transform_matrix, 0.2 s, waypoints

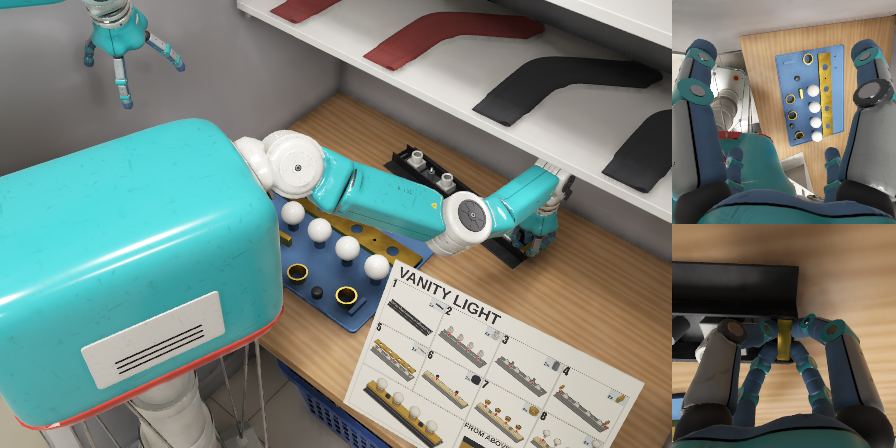R -76 -808 30, 0 0 -100, -83 56 0, 14, tips 0 -14 122, 15 0 122, 0 14 122, -15 0 122. L 272 -140 510, 32 -19 -93, 78 -50 37, 126, tips 0 73 123, 73 0 123, 0 -73 123, -73 0 123. Base. Camera -698 70 1157, 58 -36 -73, -51 -86 2
right matrix: -0.564 -0.826 0.003 -0.076 -0.826 0.564 -0.002 -0.808 0.000 -0.003 -1.000 0.030; gripper: 0.014; thumb: 0.000 -0.014 0.122; index: 0.015 0.000 0.122; middle: 0.000 0.014 0.122; ring: -0.015 0.000 0.122
left matrix: 0.536 0.781 0.321 0.272 0.844 -0.503 -0.186 -0.140 0.016 0.371 -0.929 0.510; gripper: 0.126; thumb: 0.000 0.073 0.123; index: 0.073 0.000 0.123; middle: 0.000 -0.073 0.123; ring: -0.073 0.000 0.123
base: 0.000 0.000 0.000

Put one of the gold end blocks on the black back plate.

right matrix: -0.564 -0.825 -0.005 -0.076 -0.825 0.564 -0.008 -0.807 0.009 0.000 -1.000 0.029; gripper: 0.022; thumb: 0.000 -0.018 0.122; index: 0.019 0.000 0.122; middle: 0.000 0.017 0.122; ring: -0.019 0.000 0.122
left matrix: 0.539 0.781 0.316 0.272 0.842 -0.506 -0.186 -0.140 0.015 0.366 -0.930 0.510
